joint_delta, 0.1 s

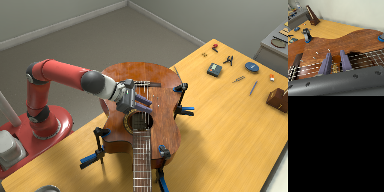R joints 56 15 -25 58 41 57 142, 325 -568 267, 61 -62 -50, -71 -70 0, 25. Torso joints 175. Camera -42 -838 853, 51 41 -76, 70 -71 9

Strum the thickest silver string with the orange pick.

R518527504451519530498499
